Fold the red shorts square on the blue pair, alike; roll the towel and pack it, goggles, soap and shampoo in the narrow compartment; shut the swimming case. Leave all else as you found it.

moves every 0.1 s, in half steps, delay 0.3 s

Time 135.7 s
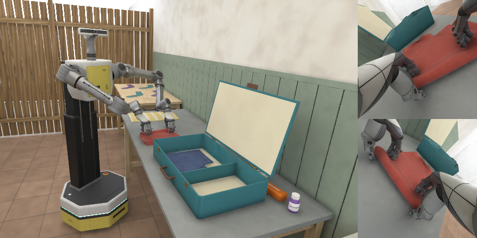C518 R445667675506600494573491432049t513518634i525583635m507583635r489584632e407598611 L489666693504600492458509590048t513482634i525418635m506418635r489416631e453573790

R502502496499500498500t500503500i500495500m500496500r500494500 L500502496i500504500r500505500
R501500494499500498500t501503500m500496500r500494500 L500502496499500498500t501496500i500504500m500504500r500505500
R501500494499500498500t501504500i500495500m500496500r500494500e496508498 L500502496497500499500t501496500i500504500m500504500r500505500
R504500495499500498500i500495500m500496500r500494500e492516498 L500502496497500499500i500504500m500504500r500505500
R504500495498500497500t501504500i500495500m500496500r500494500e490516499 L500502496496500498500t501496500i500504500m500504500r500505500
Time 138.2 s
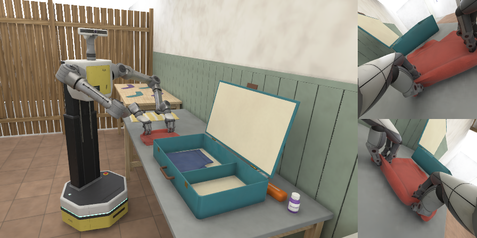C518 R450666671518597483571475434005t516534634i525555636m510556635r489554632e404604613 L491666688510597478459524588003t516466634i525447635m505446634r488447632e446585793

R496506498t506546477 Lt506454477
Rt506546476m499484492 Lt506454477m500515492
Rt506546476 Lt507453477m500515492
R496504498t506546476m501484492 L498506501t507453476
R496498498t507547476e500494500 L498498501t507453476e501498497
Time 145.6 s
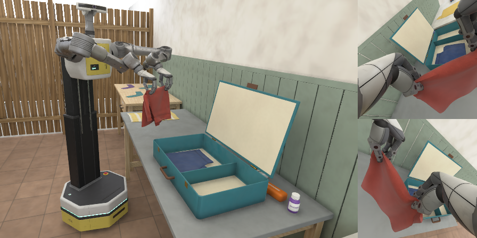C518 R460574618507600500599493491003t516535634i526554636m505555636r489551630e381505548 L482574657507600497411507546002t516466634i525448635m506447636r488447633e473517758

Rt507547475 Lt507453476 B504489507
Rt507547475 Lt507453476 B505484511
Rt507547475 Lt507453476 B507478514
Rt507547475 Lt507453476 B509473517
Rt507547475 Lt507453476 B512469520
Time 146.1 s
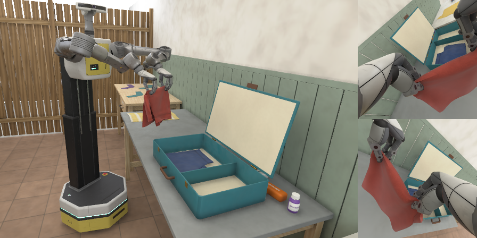C518 R461574616507600500600493493003t516535634i526554636m505555636r489551630e383505545 L482575655507600497410507543002t516466634i525448635m506447636r488447633e471517756

Rt507547475 Lt507453476 B513464524
Rt507547475 Lt507453476 B515460527
Rt507547475 Lt507453476 B516456529
Rt507547475 Lt507453476 B518452531
Rt507547475 Lt507453476 B519448534
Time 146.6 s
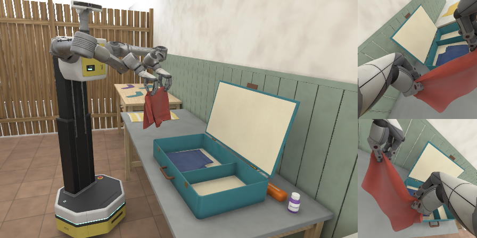C518 R463574608507600500600493501003t516535634i526554636m505555636r489551630e392506530 L481575649507600498407507536002t516466634i525448635m506447636r488447633e462517748

Rt507547475 Lt507453476 B520444537
Rt507547475 Lt507453476 B522441538
Rt507547475 Lt507453476 B523439540
Rt507547475 Lt507453476 B524437542
Rt507547475 Lt507453476 B525435543
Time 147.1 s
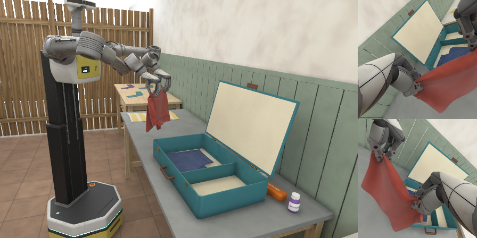C518 R468574595507600501599493514003t516535634i526554636m505555636r489551630e408506509 L481574638507600499403507524002t516466634i525448635m506447636r488447633e449517733

Rt507547475 Lt507453476 B525434543
Rt507547475 Lt507453476 B525433544
Rt507547475 Lt507453476 B526432545
Rt507547475 Lt507453476 B527431546
Rt507547475 Lt507453476 B526431546
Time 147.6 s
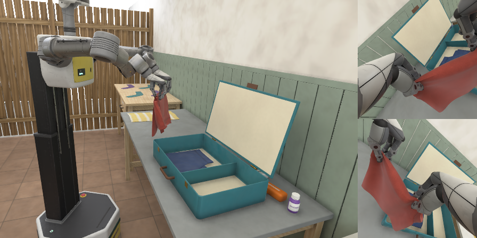C518 R478574581506600502595493530003t516535634i526554636m505555636r489551630e432505486 L483575625507600500401507507002t516466634i525448635m506447636r488447633e435517714

Rt507547475 Lt507453476 B526432545
Rt507547475 Lt507453476 B526433544
Rt507547475 Lt507453476 B525434544
Rt507547475 Lt507453476 B524435543
Rt507547475 Lt507453476 B524438541
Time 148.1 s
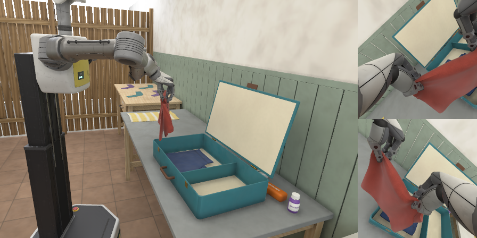C518 R491574566506600504588493548003t516535634i526554636m505555636r489551630e462505466 L488574610507600501401507488002t516466634i525448635m506447636r488447633e425517691

Rt507547475 Lt507453476 B523440539
Rt507547475 Lt507453476 B521443538
Rt507547475 Lt507453476 B520446536
Rt507547475 Lt507453476 B519449533
Rt507547475 Lt507453476 B517452531
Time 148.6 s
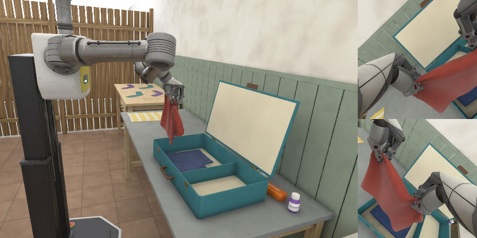C518 R502575557505600504580493559003t516535634i526554636m505555636r489551630e490505453 L493574600507600503404507475002t516466634i525448635m506447636r488447633e419517669

Rt507547475 Lt507453476 B516457529
Rt507547475 Lt507453476 B514461526
Rt507547475 Lt507453476 B512465522
Rt507547475 Lt507453476 B510470519
Rt507547475 Lt507453476i492525486 B509476516
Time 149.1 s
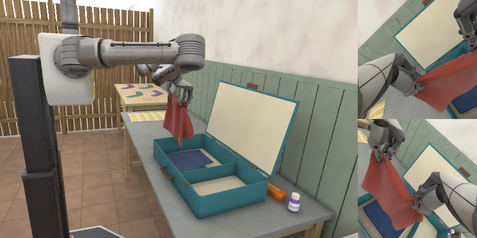C518 R513574550505600505573493568003t516535634i526554636m505555636r489551630e513505446 L499574593507600503407507464002t516466634i525448635m506447636r488447633e417517653

Rt507547475 Lt507453476 B507480513
Rt507547475 Lt507453476i492525486 B505485510
Rt507547475 Lt507452475 B504490507
Rt507547475 Lt507452475
Rt507547475 Lt507452475
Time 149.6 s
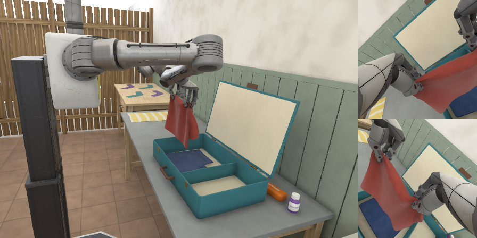C518 R518574547504600505568493573003t516535634i526554636m505555636r489551630e524505443 L502574589506600504409507458002t516466634i525448635m507447636r488447633e416517644

Rt507547475 Lt507452475
Rt507547475 Lt507452475
Rt507547475 Lt507452475
Rt507547475 Lt507452475
Rt507547475 Lt507452475
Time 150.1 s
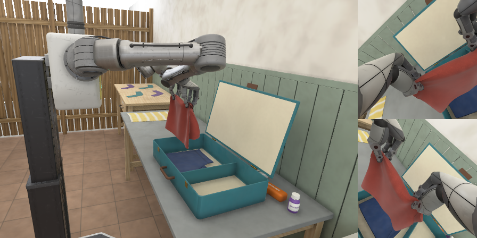C518 R518574548504600505568493573003t516535634i526554636m505555636r489551630e525505443 L502574589506600504410507458002t516466634i525448635m507447636r488447633e416517644

Rt507547475 Lt507452475
Rt507547475 Lt507452475
Rt507547475 Lt507452475
R498498497500500500500t507547475 Lt507452475
R498498497t507547475 Lt507452475
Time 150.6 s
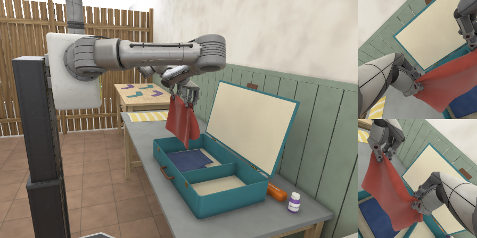C518 R518574548504600505568493573003t516535634i526554636m505555636r489551630e525505443 L502575589506600504410507458002t516466634i525448635m507447636r488447633e416517644

Rt507547475 Lt507452475
Rt507547475 Lt507452475
Rt507547475 Lt507452475
Rt507547475 Lt507452475
Rt507547475 Lt507452475
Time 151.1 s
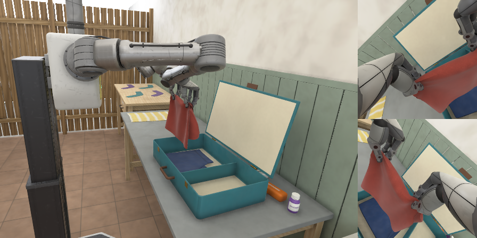C518 R518575548504600505569493573003t516535634i526554636m505555636r489551630e525506443 L502574589506600504410507458002t516466634i525448635m507447636r488447633e416517644

Rt507547475 Lt507452475
Rt507547475 Lt507452475
R505498497t507547475 L505498497t507452475
R514498496t507547475 L512498497t507452475
R524500497t507547475 L524500497t507452475
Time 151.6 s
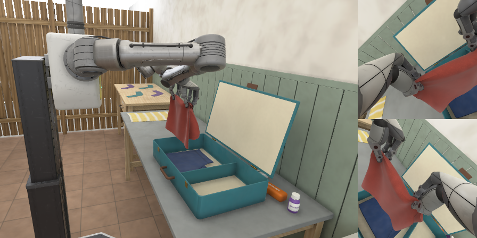C518 R518574548504600505568493573003t516535634i526554636m505555636r489551630e525506443 L502575589506600504410507458002t516466634i525448635m507447636r488447633e416517644

R531502497t507547475 L531502497t507452475
R537506495t507547475 L537504495501500497500t507452475
R542508495502500499500t507547475 L543504497t507452475
R543508497t507547475 L543508497t507452475
R541510498501498497500t507547475e501504494 L539510499t507452475
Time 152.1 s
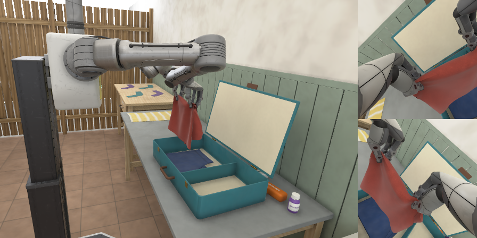C518 R526575548504600505568494573003t516535634i525554636m505555636r489551630e525506441 L509576589507600504410508458002t516466634i525448635m507447636r488447633e421519642

R538512500t507547475e502506499 L539510502t507452475
R536512501t507547475e501510502 L537512503501500497500t507452475
R535516504502500499500t507547475e500516507 L534514505t507452475
R534516505t507547475e502516511 L532516506t507452475e521512489
R533516508t507547475e502514511 L533516508t507452475
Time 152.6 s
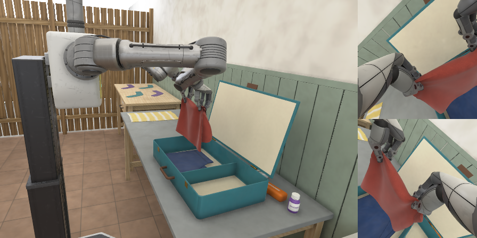C518 R537579548505600506568492573003t516535634i525554636m505555636r489551630e525508440 L521579589507600504410508458002t516466634i525448635m507447636r488447633e429522638

R533520508501500497500t507547475e501518516 L534518509501500497500t507452475
R533526508t507547475e500522519 L532526510t507452475
R534526509t507547475e501524516 L532528510t507452475e511516491
R532528510502500499500t507547475e503526520 L532528510501500497500t507452475e518526484
R531532509t507547475e500530519 L531532509t507452475e520528483
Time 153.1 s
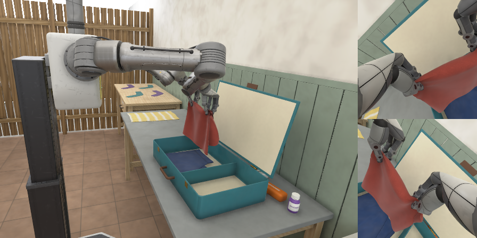C518 R549586551506600506568491572003t516535634i526554636m505555636r489551630e526512442 L532586592508600504410509458002t516466634i525448635m507447636r488447633e434525635

R528534506t507547475e498530515 L526536507t507452475
R522534505t507547475e498532520 L523534507t507452475
R517536504t507547475e497532514 L515536505501500497500t507452475
R509536504t507547475e496536512 L509536504t507452475
R504540500501500497500t507547475e496536512 L504540500t507452475
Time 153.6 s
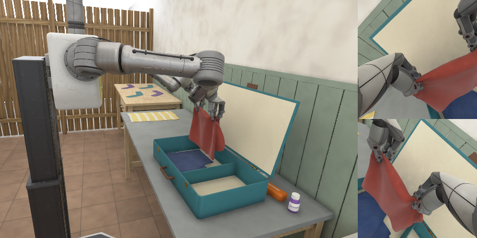C518 R556595553506600507569491572003t516535634i526554636m505555636r489551630e525519446 L540595595508600504410509458002t516466634i525448635m507447636r488447633e438531631

R502542499t507547475e495536510 L500542500t507452475
R499544498502498499500t507547475e495538510 L499542498t507452475
R498536497t507547475e494532506 L496538498t507452475
R483528492503500498500t507547475e494530494 L484528493502500496500t507452475
R468518487t507547475 L468516487t507452475
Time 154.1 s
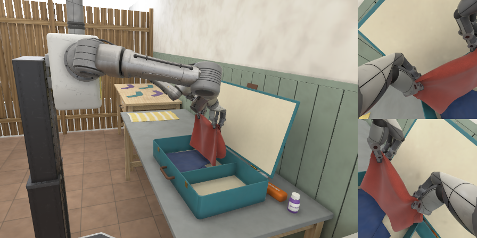C518 R558608554507600507568490573003t516535634i526554636m505555636r489551630e524529448 L542608595509599504410510458002t516466634i525448635m507447636r488447633e439538628

R458514482502500496500t507547475 L456514483502500496500t507452475
R455514481502498496500t507547475 L456514483502500496500t507452475
R459520481t507547475 L459520483501500497500t507452475
R464526485t507547475 L464526485t507452475
R471528488500500500500t507547475 L471526488t507452475
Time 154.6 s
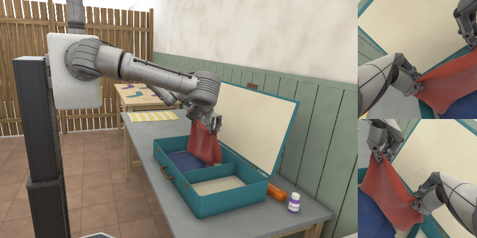C518 R551613551509599510568487572003t516535634i526554636m505555636r489551630e523536444 L534613592513599506410514459002t516466634i525448635m507447636r488447633e434544630

R475526490t507547475 L478524490t507452475e493514497
R481518493t507547475 L481518493t507452475e498510497
R487512494t507547475 L486514492t507452475e499506498
R492506495t507547475 L491506496t507452475e501506497
Rt507547475 Lt507452475e503500498
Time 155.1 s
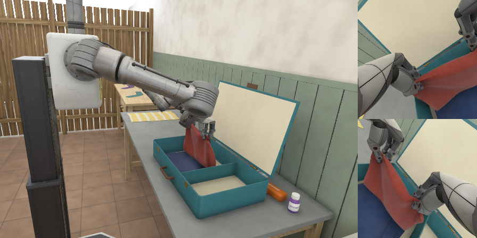C518 R544620548509599510568486572003t516535634i526554636m505555636r489551630e521543441 L527620590513599506410514459002t516466634i525448635m507447636r488447633e430549630

Rt507547475 Lt507452475
Rt507547475 Lt507452475
Rt507547475 Lt507452475
Rt507547475 Lt507452475
Rt507547475 Lt507452475
R498498497t507547475 Lt507452475
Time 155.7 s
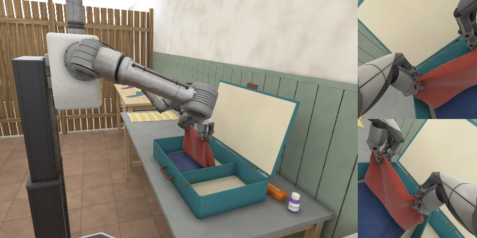C518 R543621548509599510568486572003t516535634i526554636m505555636r489551630e521544441 L526621589513599506410514459002t516466634i525448635m507447636r488447633e430550630

R495502496t507547475 L495500496t507452475
R490506495t507547475 L490504495t507452475
R484510493t507547475 L484510493t507452475
R480512491t507547475 L481514493t507452475
R476518492t507547475e496512500 L476518492t507452475
R475522490t507547475 L473522491498500501500t507452475
R474522488498498501500t507547475 L473522491t507452475
R474522488t507547475 L474522488t507452475
